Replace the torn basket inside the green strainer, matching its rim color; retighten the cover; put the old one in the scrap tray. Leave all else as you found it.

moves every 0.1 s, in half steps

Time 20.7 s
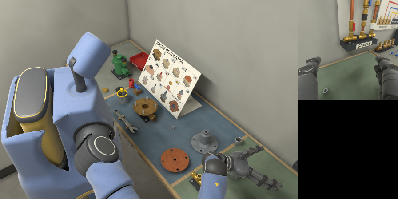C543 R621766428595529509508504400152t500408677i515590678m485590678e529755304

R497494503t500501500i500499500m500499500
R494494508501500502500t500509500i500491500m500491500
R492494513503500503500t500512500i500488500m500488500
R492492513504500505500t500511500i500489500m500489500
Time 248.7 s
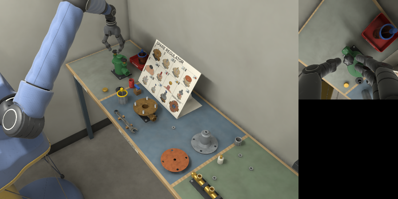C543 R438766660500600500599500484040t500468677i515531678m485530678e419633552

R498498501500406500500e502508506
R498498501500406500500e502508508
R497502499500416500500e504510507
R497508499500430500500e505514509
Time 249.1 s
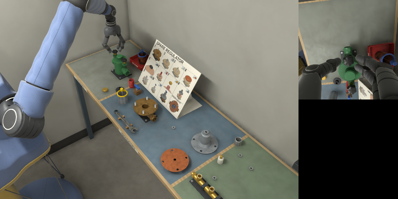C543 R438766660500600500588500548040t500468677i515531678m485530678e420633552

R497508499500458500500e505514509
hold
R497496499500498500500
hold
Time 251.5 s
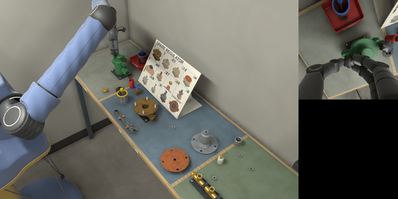C543 R439769660500600500504500400021t500478676i515522677m485520677e445655552

R497496499500588500500
R496496499500586500500
R496496499502592499500
R495496497502598499500
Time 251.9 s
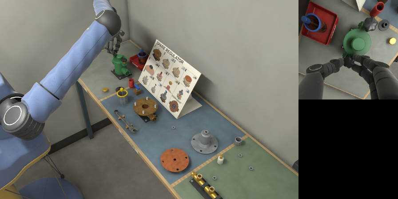C543 R439769660500600500440500420021t500478676i515522677m485520677e450661552

R496496499500602500500e511534509
R494496500500602500500
R494496500499602498500
R494498500499602498500
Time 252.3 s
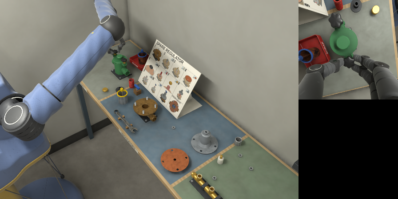C543 R439769660500600500401500484021t500478676i515522677m485520677e453668552

R494496500500600500500
R492496501500598500500e507528508
R492496501500596500500e501518508
R492496502499592498500e496512508
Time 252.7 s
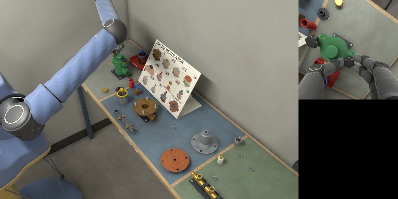C543 R439769660500600500416500555021t500478676i515522677m485520677e456673553

R492496502499592498500e492506509
R492498502500594500500e494500506
R492496502500592500500e496504506
R493496504499592498500e494506506
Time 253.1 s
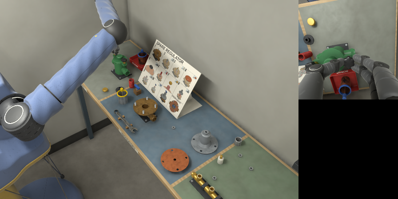C543 R439769659500600500471500596021t500478676i515522677m485520677e456673553

R493496504499594498500e492506509
R493496504500592500500e496504506
R495498504502592499500e497504505
R495498504500592500500e496504506
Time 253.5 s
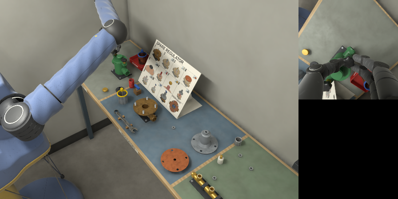C543 R439769659500600500540500592020t500478676i515522677m485520677e456674553

R495496504500594500500e494506508
R495496504500578500500e494506508
R495496504500542500500
hold
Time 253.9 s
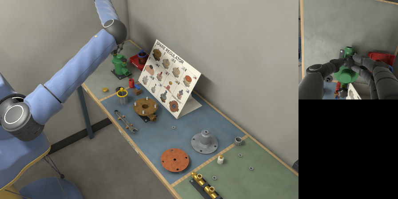C543 R438769660500600500576500565021t500478676i515522677m485520677e456674553

hold
Rt500535482i500472488m500475490e493496504
R497494503t500515494i500488496m500489497e489486504
R497492503t500499500i500501500m500501500e487484504
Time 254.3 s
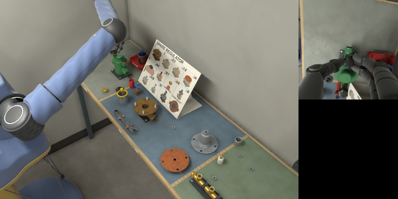C543 R439769660500600500576500565022t500477676i515522677m485521677e455672553

R497490503500496500500t500498500i500502500m500502500e489488504
R496484501500476500500t500498500i500503500m500503500e491494505
R496480501500452500500t500498500i500503500m500503500
R496484501500428500500t500495500i500506500m500506500
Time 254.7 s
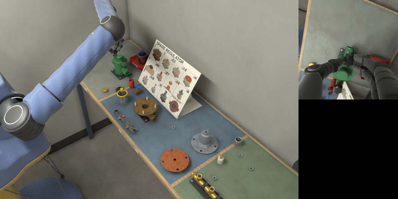C543 R439766660500600500558500581029t500473676i515526678m485524678e453669553

R496490499500410500500t500494500m500507500
R497496499500402500500m500505500e484474501
R497498499500402500500
R498496501500400500500
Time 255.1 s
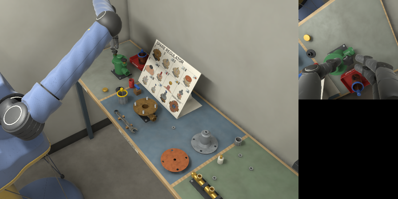C543 R438766660500600500489500599039t500468677i515530678m485530678e450663552

R498496501500398500500e479472498
R500498500500396500500
R497496499500396500500
R498496501500396500500e473470502
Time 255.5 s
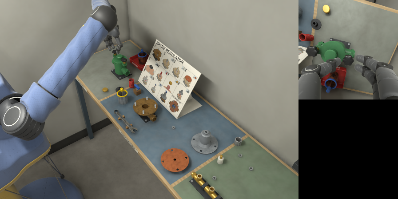C543 R439766660500600500422500563040t500468676i515530678m485530678e446656551

R498498501500394500500
R498498501500392500500e467468502
R497498499500392500500
R496494501500392500500
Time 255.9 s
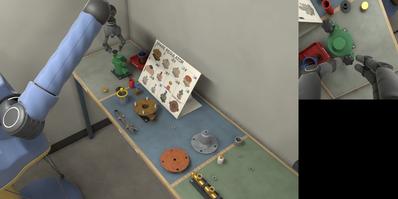C543 R439766660500600500401500486040t500468676i515530678m485530678e439647551

R498496501500392500500e461468504
R497498499500392500500
R496496499500392500500
R496496501501392502500
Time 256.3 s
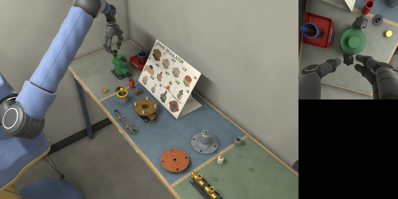C543 R439766660500600500442500418040t500468676i515530678m485530678e430640551

R497496499501390502500e456476508
R497498499500394500500
R496496499502400499500
R496496499501404502500e481494506
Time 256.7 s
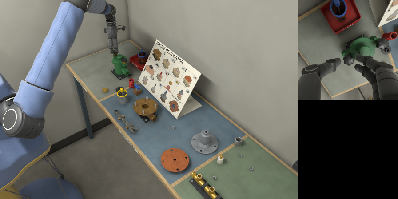C543 R438766660500600500517500401040t500468676i515530678m485530678e420633552

R497498499501406502500e496504506
R500500500500406500500e504508505
R497498499500406500500e504508505
R496496499500406500500e503506503
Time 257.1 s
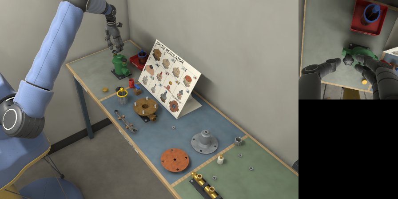C543 R438766660500600500577500437040t500468676i515530678m485530678e419633552

R496496499500406500500e503508503
R497496499500406500500e504508505
R497498499500406500500e502508506
R497498499500406500500e502508506
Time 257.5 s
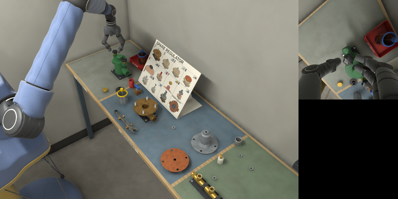C543 R438766660500600500600500503040t500468676i515530678m485530678e420633552

R497498499500408500500e502508506
R497502499500416500500e504510507
R497508499500430500500e506514511
R498508501500458500500e506514511
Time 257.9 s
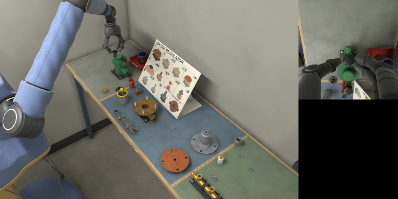C543 R438767660500600500582500557040t500468676i515530678m485530678e420633552

hold
R496498499500498500500
hold
Rt500503500i500498500m500498500
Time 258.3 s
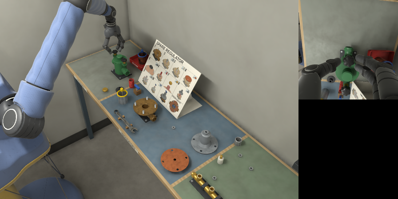C543 R438767660500600500581500559040t500468676i515530678m485530678e420633552

R498502501t500505500i500496500m500496500
R498506501
R498508501t500505500i500496500m500496500
R497504499t500505500i500496500m500496500
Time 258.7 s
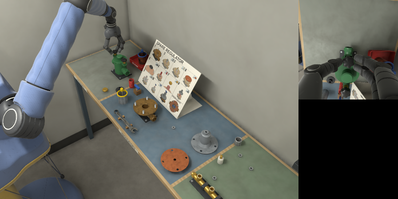C543 R438769660500600500581500559030t500473677i515526678m485526678e420634553

Rt500501500m500496500
R497496499500502500500t500499500i500496501m500496501
R498496501500514500500i500500501m500496501
R498498501500532500500i500501500m500495500
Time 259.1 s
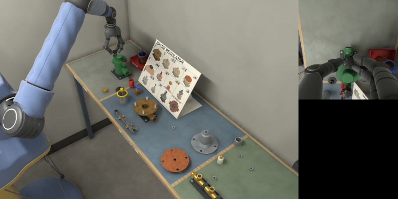C543 R438769660500600500585500552027t500473677i515524679m485522679e421634553

R498498501500562500500t500501500i500499500m500499500
R496498501500590500500t500514495i500489496m500491496
R498498501499604498500t500529487i500477491m500480491
R498498501499608498500t500542477i500468485m500468484
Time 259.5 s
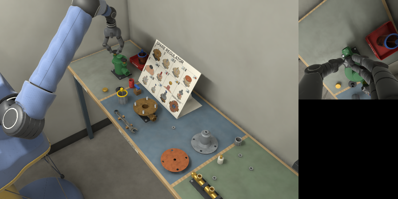C543 R438769660500600500599500488022t500475676i515519677m485521678e429639552

R498498501500608500500i500471487m500468485
R496496501500606500500m500467484e558560505
R496496499500606500500
R496496499500606500500
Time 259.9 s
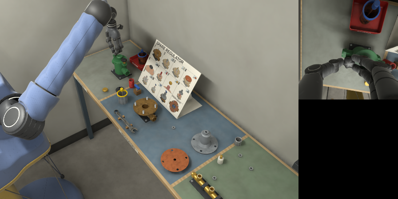C543 R439769660500600500559500420020t500476675i515518676m485520678e440649551

R496496499499606498500
R496496499500606500500
R496496499500598500500e519534507
R496496499500588500500
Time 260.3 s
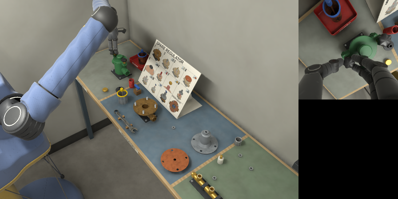C543 R439769660500600500488500401020t500476675i515518676m485520678e446657552

R494496500500586500500
R494496500500592500500
R494496500500598500500e513534508
R494496500501602497500
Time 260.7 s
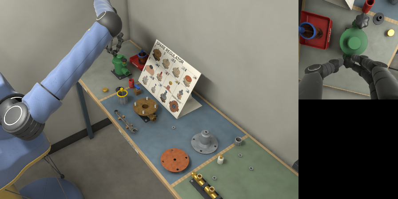C543 R439769660500600500426500433020t500476675i515518676m485520678e450663552

R494496500501602497500
R494496502500602500500
R494498502500602500500
R494498502502600499500e509528508
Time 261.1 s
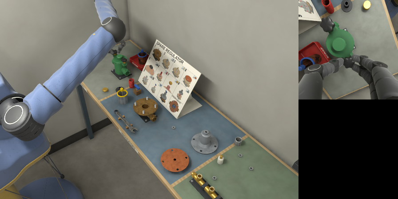C543 R439769660500600500400500503020t500476675i515518676m485520677e454670553

R494498502502598499500
R494496502500596500500e501522510
R495496504499594498500e495514510
R495498504499592498500e492506509
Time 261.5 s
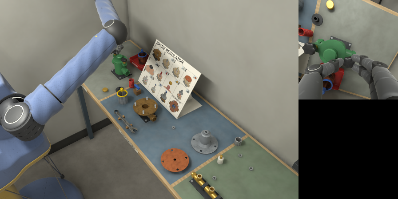C543 R439769659500600500427500568020t500476675i515517676m485520677e456674553

R495498504500592500500e494504508
R495496504500592500500e494504508
R497498503499592498500e494504506
R497498503499594498500e494504506
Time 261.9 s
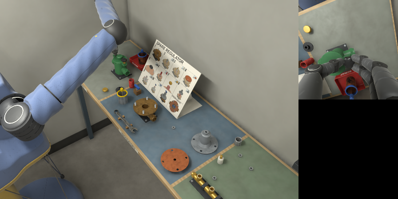C543 R439769659500600500488500599020t500476675i515517676m485520677e456674553

R497496503500594500500e496504506
R497498503500592500500e496506506
R496498501500592500500e496504506
R496496501499594498500e494504506
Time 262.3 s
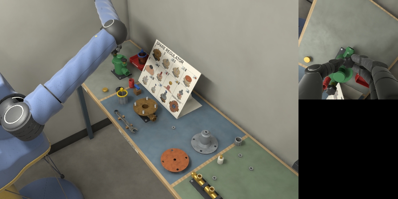C543 R438769660500600500555500583020t500476675i515517676m485520678e456674553

R496498501499578498500e492504509
R496498501500542500500
hold
Rt500536482i500476490m500469486
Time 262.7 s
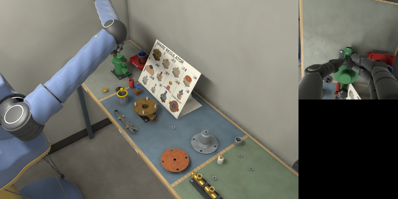C543 R438769660500600500576500565020t500476675i515517676m485520678e456674553

Rt500532485i500479491m500472488
R498496501t500519493i500488496m500483494
Rt500503499i500498499m500497499e493496504
R497494499t500499500i500501500m500501500e489486504
R496492499t500498500i500502500m500502500e489486504
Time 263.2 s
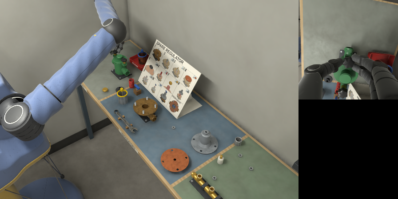C543 R438769660500600500576500565024t500474676i515519677m485522678e455672553

R497488499500492500500t500498500i500503500m500503500
R497482499500472500500t500495500i500508500m500507500
R497482499500448500500t500493500i500511500m500508500
R498486501500424500500t500495500i500508501m500506500
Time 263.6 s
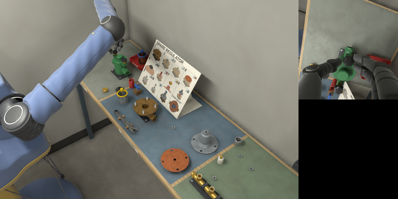C543 R439766660500600500561500580035t500469676i515526677m485528678e453668552

R498492501500408500500t500499501
R498496501500400500500e482476504
R497498499500400500500
R497496499500400500500
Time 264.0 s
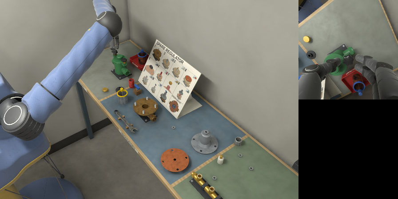C543 R439766660500600500493500600040t500468677i515530678m485531678e450662552

R499498498500398500500e476474503
R498496501500398500500
R498496501500398500500
R498496501500396500500e472468503
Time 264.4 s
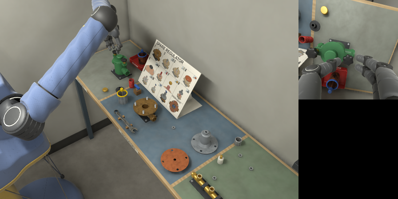C543 R439766660500600500425500567040t500468677i515530678m485531678e446655551

R498498501500394500500
R497496499500394500500
R496498499500394500500e467470502
R498496501500394500500
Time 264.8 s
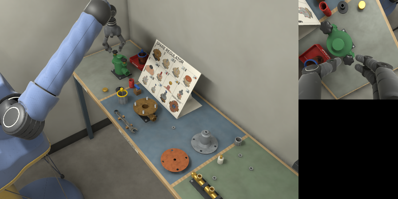C543 R439766660500600499400500493040t500468677i515530678m485531678e439647551

R498496501500394500500
R496498499501392502500e461472504
R496496499501392502500
R497496499502394499500
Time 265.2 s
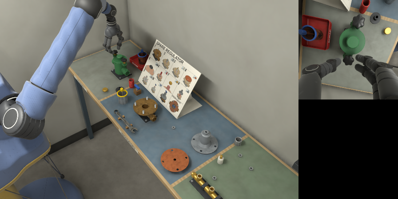C543 R439766660500600499437499423040t500468677i515530678m485531678e430639551

R498498501502394499500
R497498499500396500500
R496496499500400500500
R496496499500404500500e475492508
